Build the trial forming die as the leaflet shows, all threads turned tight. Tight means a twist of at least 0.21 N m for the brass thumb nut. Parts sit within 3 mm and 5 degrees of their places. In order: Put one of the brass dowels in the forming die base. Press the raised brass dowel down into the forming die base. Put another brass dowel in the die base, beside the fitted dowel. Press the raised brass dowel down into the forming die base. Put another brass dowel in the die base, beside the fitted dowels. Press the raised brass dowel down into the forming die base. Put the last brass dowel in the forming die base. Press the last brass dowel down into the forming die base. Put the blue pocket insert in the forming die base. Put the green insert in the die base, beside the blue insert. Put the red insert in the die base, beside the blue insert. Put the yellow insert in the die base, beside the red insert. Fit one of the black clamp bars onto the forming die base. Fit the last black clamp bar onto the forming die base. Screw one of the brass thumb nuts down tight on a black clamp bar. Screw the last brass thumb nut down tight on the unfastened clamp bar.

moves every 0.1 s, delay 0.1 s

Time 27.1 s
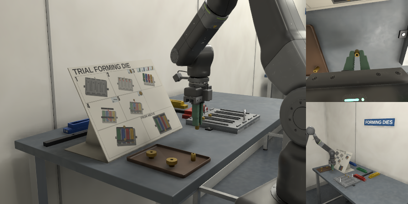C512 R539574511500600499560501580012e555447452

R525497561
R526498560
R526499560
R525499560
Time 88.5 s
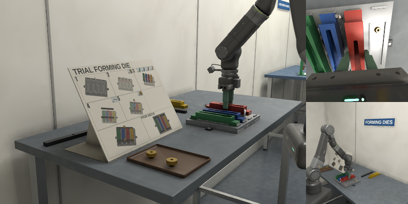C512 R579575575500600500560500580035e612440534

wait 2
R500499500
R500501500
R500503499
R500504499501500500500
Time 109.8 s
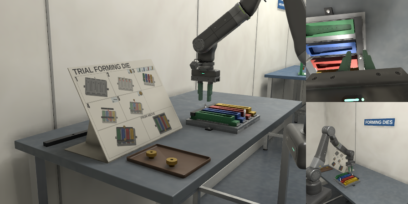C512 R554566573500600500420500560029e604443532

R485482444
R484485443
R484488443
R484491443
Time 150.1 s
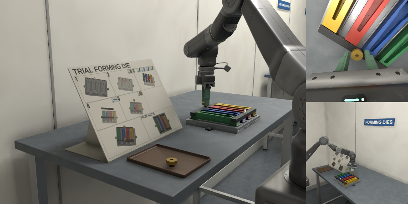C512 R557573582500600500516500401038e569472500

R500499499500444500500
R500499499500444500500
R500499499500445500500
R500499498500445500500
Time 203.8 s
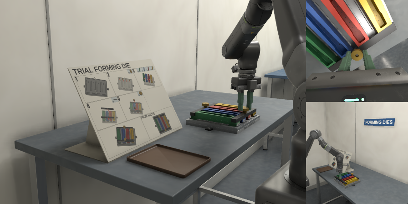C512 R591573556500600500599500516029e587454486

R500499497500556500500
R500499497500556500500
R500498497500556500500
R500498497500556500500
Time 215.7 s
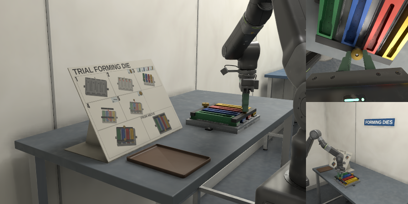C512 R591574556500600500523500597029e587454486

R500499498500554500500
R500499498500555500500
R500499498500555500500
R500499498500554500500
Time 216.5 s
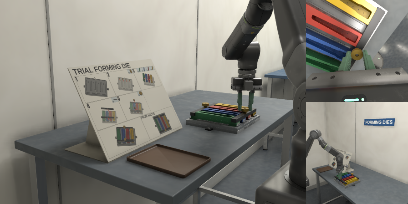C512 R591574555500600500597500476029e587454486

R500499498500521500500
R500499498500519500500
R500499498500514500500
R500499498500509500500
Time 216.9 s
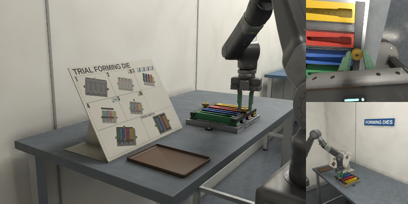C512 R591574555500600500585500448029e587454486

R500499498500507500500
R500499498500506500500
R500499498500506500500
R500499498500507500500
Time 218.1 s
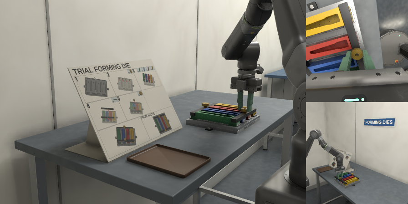C512 R591574555500600500567500425029e587454486

R501499498500507500500
R501499498500508500500
R501499498500508500500
R500499499500498500500
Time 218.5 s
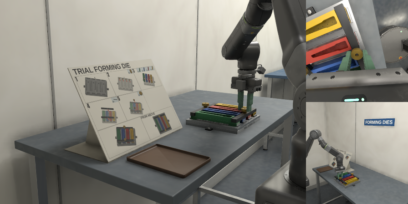C512 R591574555500600500559500419028e587454486

hold
hold
hold
hold
R501499499500499500510
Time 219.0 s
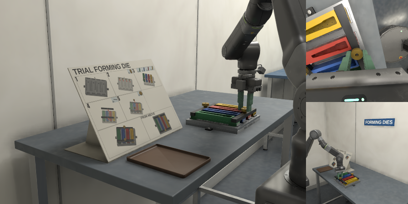C512 R591574555500600500561500421028e587454486

hold
hold
hold
R500499498
hold
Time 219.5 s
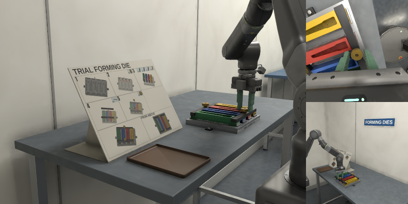C512 R591574555500600500562500421038e587454486

hold
R500499499
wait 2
R500488498
R501474498
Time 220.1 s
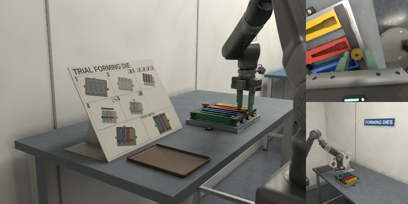C512 R591572555500600500562500421038e587453485

R503457496
R506446494500500500527
R511439491
R516440488500500500540
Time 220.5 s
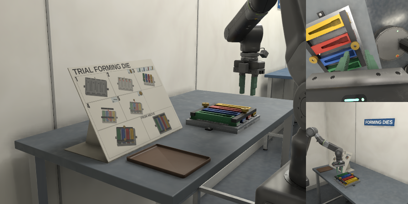C512 R594551553500600500562500421042e590445473

R520449484500500500540
R521462483500500500526
R517483487
R510501491
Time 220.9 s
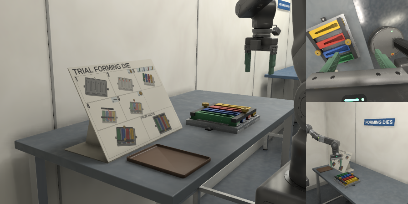C512 R602534547499600501562501421090e594439462

R504506496
R501502498
hold
hold
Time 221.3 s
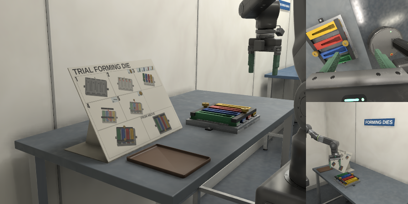C512 R603536546500600500562500421090e594439462

hold
hold
hold
hold
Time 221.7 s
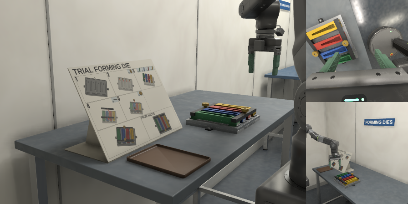C512 R603536546500600500562500421090e594439462

hold
hold
hold
hold
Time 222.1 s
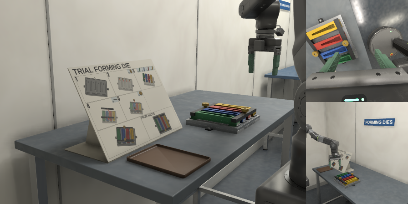C512 R603536546500600500562500421090e594439462

done
